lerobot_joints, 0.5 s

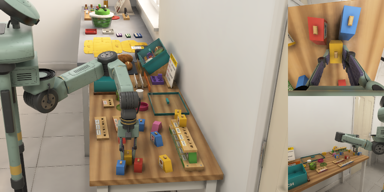R joints -31 102 88 125 79 84 10, 555 -208 33, 0 0 -100, -97 23 0, 31. Torso joints 592. Base. Camera 218 -1609 926, 25 88 -40, 96 -26 3
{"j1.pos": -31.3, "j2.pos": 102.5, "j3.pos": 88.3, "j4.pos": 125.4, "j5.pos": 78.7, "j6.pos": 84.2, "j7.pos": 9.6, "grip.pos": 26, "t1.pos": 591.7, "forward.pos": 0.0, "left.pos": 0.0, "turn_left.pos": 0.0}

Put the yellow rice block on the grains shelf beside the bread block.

{"j1.pos": -31.9, "j2.pos": 105.1, "j3.pos": 83.3, "j4.pos": 124.1, "j5.pos": 73.8, "j6.pos": 87.1, "j7.pos": 10.7, "grip.pos": 0, "t1.pos": 591.8, "forward.pos": 0.1, "left.pos": 0.1, "turn_left.pos": 0.0}
